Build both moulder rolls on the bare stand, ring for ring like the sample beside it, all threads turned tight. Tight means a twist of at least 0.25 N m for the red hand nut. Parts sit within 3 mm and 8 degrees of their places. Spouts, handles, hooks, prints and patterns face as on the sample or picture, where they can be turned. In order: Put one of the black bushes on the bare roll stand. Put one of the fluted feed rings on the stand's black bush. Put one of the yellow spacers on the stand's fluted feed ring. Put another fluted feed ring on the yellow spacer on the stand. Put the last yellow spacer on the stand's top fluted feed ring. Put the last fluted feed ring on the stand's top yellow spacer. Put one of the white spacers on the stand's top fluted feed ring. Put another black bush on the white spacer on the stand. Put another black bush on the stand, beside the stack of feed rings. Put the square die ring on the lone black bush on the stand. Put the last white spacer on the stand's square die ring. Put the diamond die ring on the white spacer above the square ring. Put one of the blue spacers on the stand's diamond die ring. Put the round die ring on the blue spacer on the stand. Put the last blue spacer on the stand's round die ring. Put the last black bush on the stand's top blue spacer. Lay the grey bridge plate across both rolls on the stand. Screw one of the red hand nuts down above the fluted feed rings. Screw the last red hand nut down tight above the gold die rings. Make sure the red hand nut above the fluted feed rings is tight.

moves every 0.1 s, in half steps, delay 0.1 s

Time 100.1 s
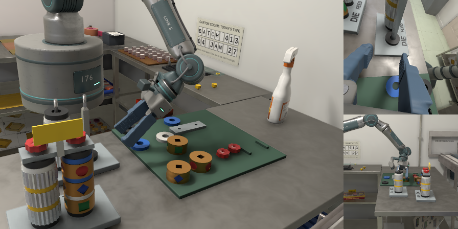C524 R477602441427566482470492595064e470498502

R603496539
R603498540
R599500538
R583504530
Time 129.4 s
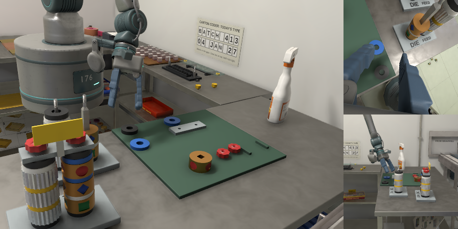C524 R468594459489588453401490504061e447451519

R574524568534486501500
R573526569536486502500
R575526571536486500500
R578528575538486503500
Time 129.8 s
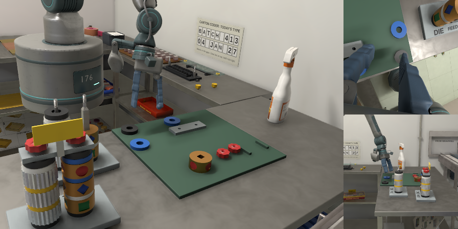C524 R483599473491596474401488492061e453455521

R578530575538486504500
R569530566532488503500
R555526552522490500500
R534520532
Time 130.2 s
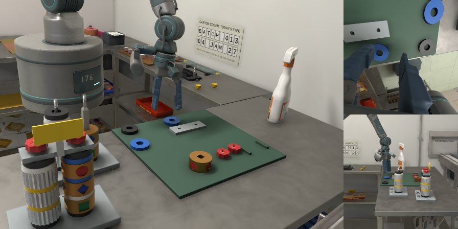C524 R497605486489599495402488481061e462462521

R518514519
hold
R500500502502500500500
hold
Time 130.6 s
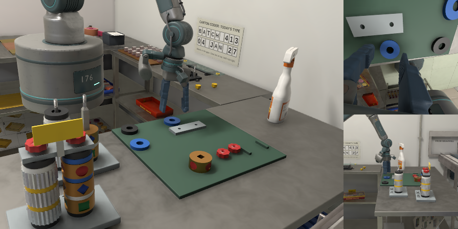C524 R501608489489599497403489480061e464464521

R498498500500500500500
hold
hold
R498516502
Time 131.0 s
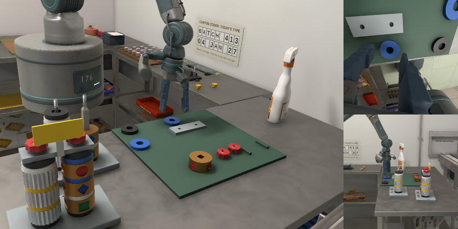C524 R501608489489599498403489480061e464464521

R498536500
R498542500
R498532500
R498524502
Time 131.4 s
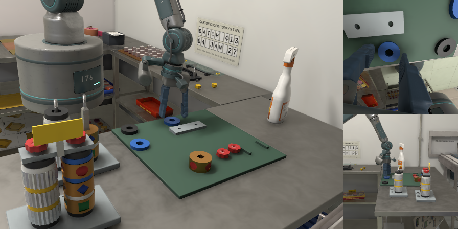C524 R501615489489599498403489479061e467469519

R498520502
R500512502
R500506500
hold
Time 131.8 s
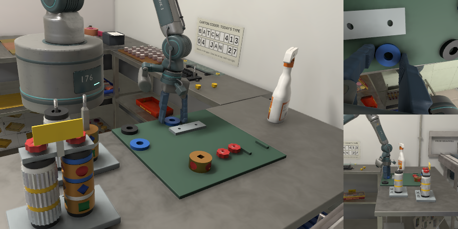C524 R500618489489599498403489480061e468472518

hold
hold
R498498502500500500480
hold
hold
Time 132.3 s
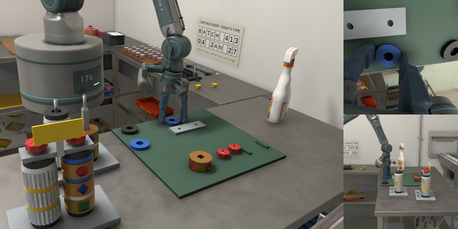C524 R501618489490599498403489479059e468472518

hold
hold
hold
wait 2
R498480500
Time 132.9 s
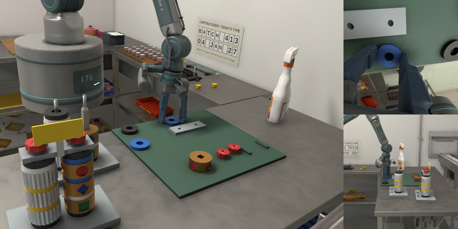C524 R501618489490599498403489479055e468471518

R494458497
R484430483500504500500
R470414469500510500500
R453416449500522500500
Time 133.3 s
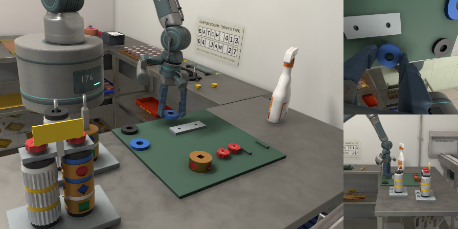C524 R497604485489599498402489484055e461463520

R441428437500532500500
R433438431500538500500
R435438429500540500500
R434438429500540502500
